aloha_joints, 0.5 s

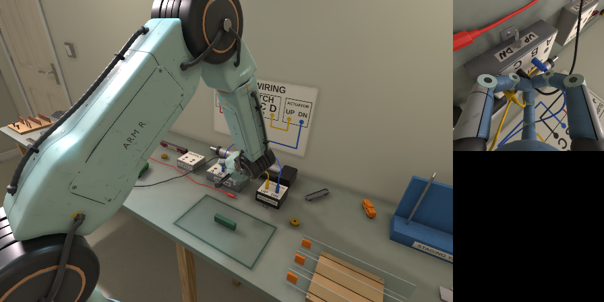R joints 11 35 114 101 44 -150, 551 60 924, 53 58 -62, 41 46 79, 1, tips 0 -3 128, 9 7 133, -9 7 133. Torso joints 284. Base. Camera -55 -287 1391, 74 45 -49, 53 -85 2
[0.190, 0.614, 1.995, 1.766, 0.775, -2.616, 0.01, 0.000, -0.003, 0.128, 0.009, 0.007, 0.133, -0.009, 0.007, 0.133, 0.284, 0.000, 0.000, 0.000]

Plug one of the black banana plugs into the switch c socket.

[0.188, 0.607, 1.995, 1.754, 0.768, -2.599, 0.01, 0.000, 0.003, 0.124, -0.009, -0.005, 0.118, 0.011, -0.007, 0.116, 0.283, 0.000, 0.000, 0.000]
